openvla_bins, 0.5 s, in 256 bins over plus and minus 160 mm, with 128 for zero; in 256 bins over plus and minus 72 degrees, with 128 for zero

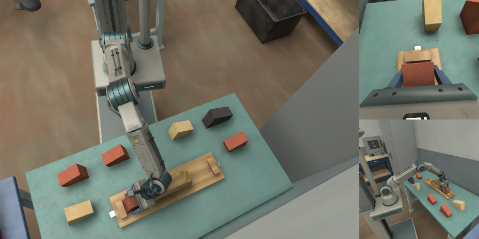R -205 356 1121, -60 55 58, -43 -84 35, 72. Base. Camera 1234, 11 -43 -90

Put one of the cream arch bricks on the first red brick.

129 121 113 128 128 128 204 128 128 128
